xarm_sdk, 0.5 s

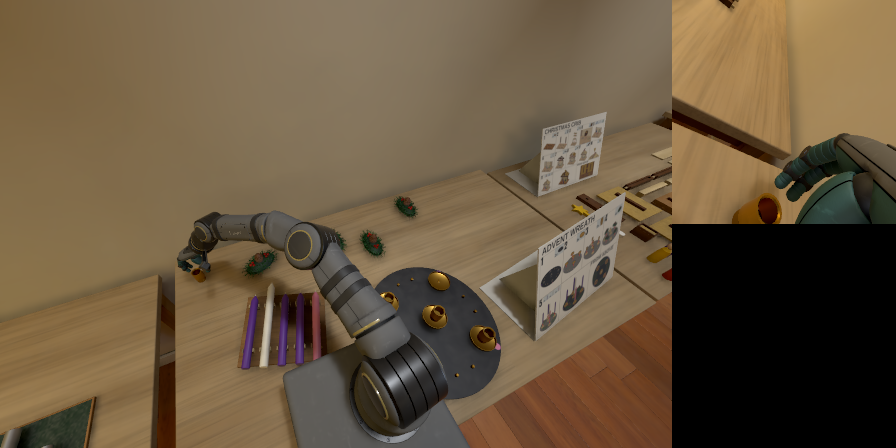R 567 363 87, -1 0 -100, 45 89 0, 47, tips 13 10 104, 18 69 105, 3 69 105. Base. Head -22 48. Camera 14 130 766, 62 -25 -74, -37 -93 0
arm.set_servo_cartesian([567.0, 362.8, 86.6, -179.9, -0.7, 153.3])
arm.set_gripper_position(496)
arm.move_thumb(12.9, 9.6, 103.9)
arm.move_index(17.9, 69.2, 104.9)
arm.move_middle(2.9, 69.2, 104.8)
base.move(0.0, 0.0, 0.0)
head.move(-22.0, 47.9)

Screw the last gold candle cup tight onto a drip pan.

arm.set_servo_cartesian([590.0, 384.9, 77.8, -179.9, 0.0, 151.3])
arm.set_gripper_position(500)
arm.move_thumb(13.0, 9.3, 103.9)
arm.move_index(17.9, 69.4, 104.9)
arm.move_middle(3.0, 69.4, 104.8)
base.move(0.1, 0.2, 0.0)
